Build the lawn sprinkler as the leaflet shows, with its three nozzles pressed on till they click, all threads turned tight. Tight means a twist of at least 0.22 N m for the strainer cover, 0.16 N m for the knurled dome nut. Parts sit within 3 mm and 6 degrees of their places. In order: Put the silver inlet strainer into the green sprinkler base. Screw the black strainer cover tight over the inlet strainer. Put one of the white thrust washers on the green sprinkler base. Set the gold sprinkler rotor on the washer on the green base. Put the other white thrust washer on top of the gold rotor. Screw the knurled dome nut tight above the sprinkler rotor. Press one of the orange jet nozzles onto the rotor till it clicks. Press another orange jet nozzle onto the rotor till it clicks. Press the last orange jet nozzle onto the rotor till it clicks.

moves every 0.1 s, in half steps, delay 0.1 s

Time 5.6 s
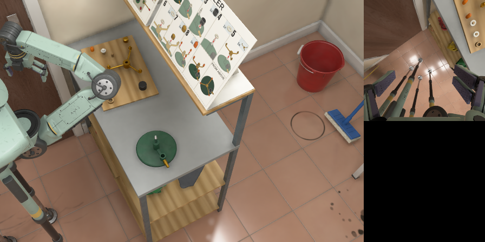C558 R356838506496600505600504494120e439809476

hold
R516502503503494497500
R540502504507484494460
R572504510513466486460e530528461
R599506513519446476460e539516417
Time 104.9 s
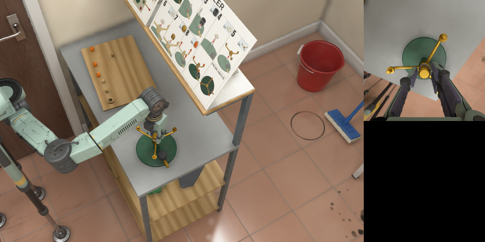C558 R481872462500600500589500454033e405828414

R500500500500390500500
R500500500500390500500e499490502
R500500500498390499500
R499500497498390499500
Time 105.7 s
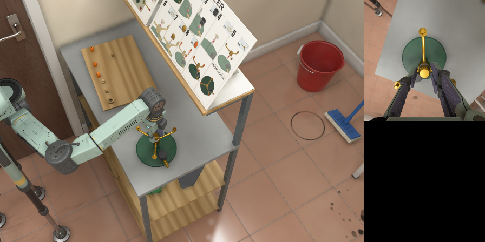C558 R481872461500600500547500588033e406830414

R500500500500412500500
R502500501500456500500
hold
hold
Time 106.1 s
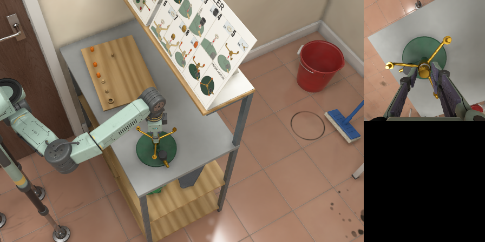C558 R481872461500600500490500600033e406829414

R500500500500500500479
hold
hold
hold
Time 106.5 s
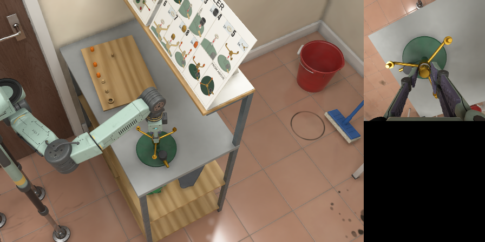C558 R481872461500600500489500599026e406829414

hold
hold
R498500499500524500500
R498500499500564500500
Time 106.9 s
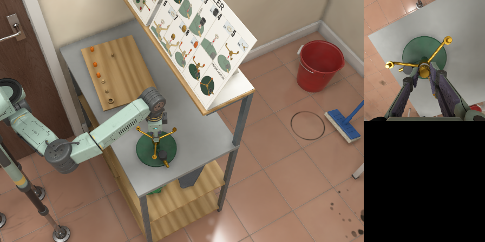C558 R481872461500600500490500599024e406829414

R498500499500596500500
R500500500500610500500
R500500500500610500500
R499500502502610501500
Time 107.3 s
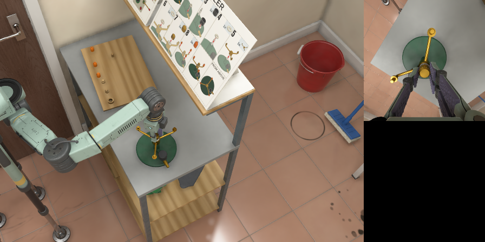C558 R481872461500600500545500589024e405827414

R499500502502610501500
R499500502500612500500
R499500502500610500500
R501500503501610498500
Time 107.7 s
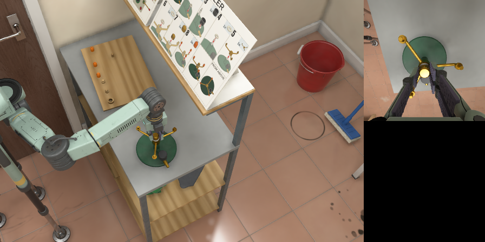C558 R481872461500600500595500532024e404823415

R501500503501608498500
R501500503500610500500
R502500501501612498500e497492501
R502500501501612498500
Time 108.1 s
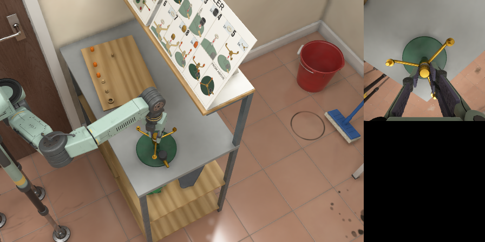C558 R480872461500600500594500466024e403819416

R502500501501610498500e499494502
R504500502500612500500e503506499
R504500502500610500500
R502500501500610500500
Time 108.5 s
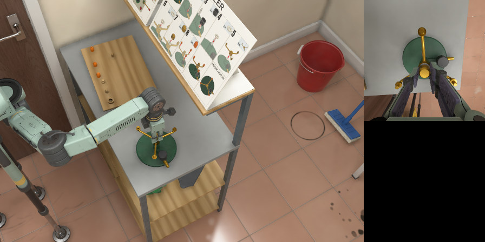C558 R480872461500600500533500406024e403818416

R503500499498608499500e500502500
R503500499498610499500e503510499
R503500499500610500500
R503500499500610500500e500500500
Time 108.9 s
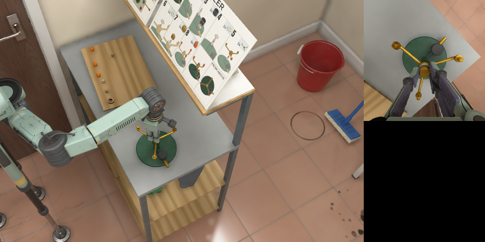C558 R480872462500600500466500406024e403819416

R503500499498612499500e501504498
R503500499500610500500
R501500498500610500500e500500500
R501500498500610500500e504502502
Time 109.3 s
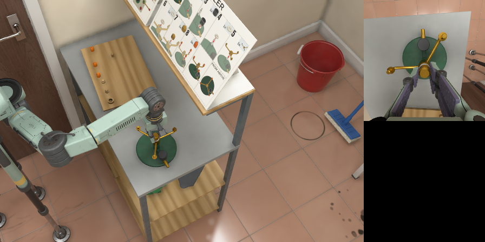C558 R481872462500600500406500465024e403818416

R501500498500586500500
R501500498500548500500
hold
hold
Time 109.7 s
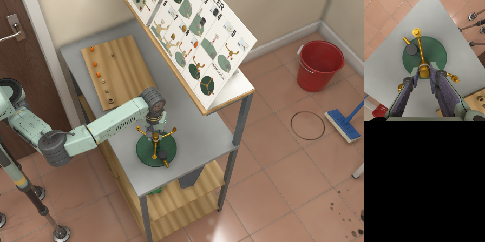C558 R481872462500600500403500523024e403818416

hold
R501500498500500500510
R501500498500500500509
R500500500
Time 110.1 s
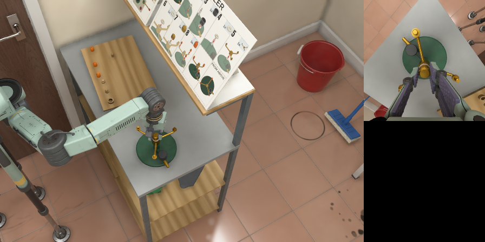C558 R481872462500600500403500524024e403818416

hold
R499500502500476500500
R500500500500434500500
R500500500500402500500
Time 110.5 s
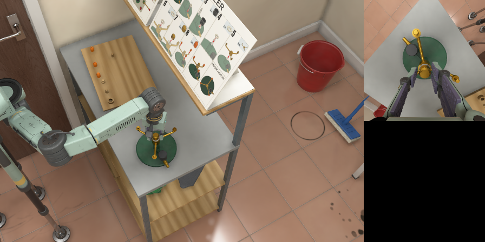C558 R481872461500600500403500523033e403818416

R500500500498390499500
R499500502498392499500
R500502500500390500500
R500500500499388502500
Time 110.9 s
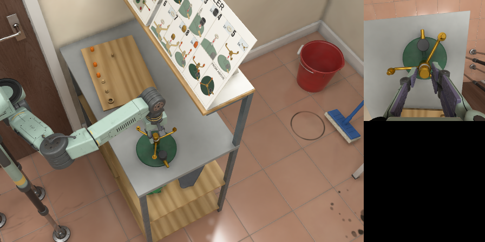C558 R481872461501600500414500450033e404822415

R500500500500392500500
R499500502500390500500
R500502500500390500500
R502500501498390499500
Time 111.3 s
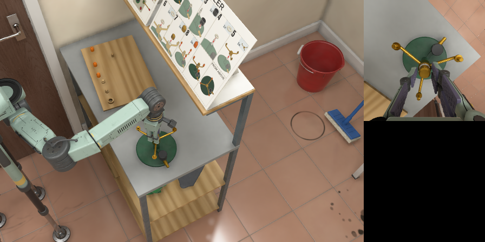C558 R481872461500600500475500403033e405826414

R500500500500390500500
R498500499500392500500
R500500500500390500500e500500500
R500500500500390500500
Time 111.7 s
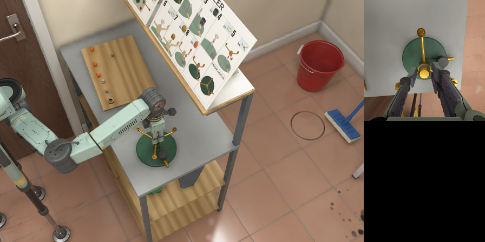C558 R481872461500600500549500413033e406829414

R500500500500390500500
R500500500500390500500
R500500500498390499500e500502500
R500500500498390499500e494486499
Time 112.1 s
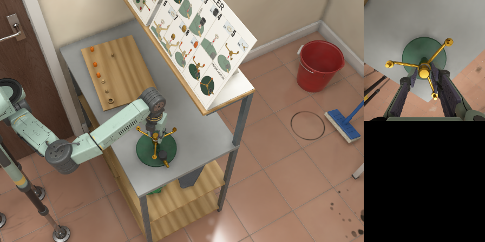C558 R481872462500600500596500472033e406830414

R501500498500390500500
R499500497500388500500
R500500500500390500500
R500500500500390500500e500498500
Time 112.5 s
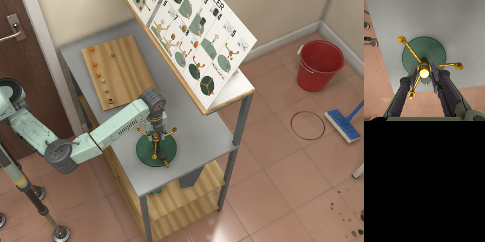C558 R481872461500600500588500548033e406830414

R502500501500388500500e497482503
R500500500498390499500
R500500500498390499500
R500500500500412500500
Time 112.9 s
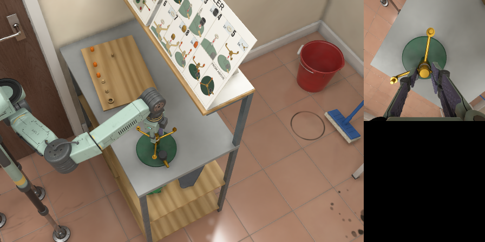C558 R481872461500600500529500596033e406829414

R500500500500454500500
hold
hold
R500500500500500500479
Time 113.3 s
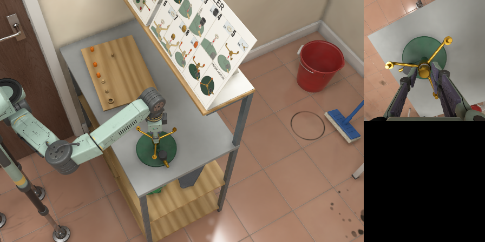C558 R481872461500600500490500599033e406830414

hold
hold
hold
hold
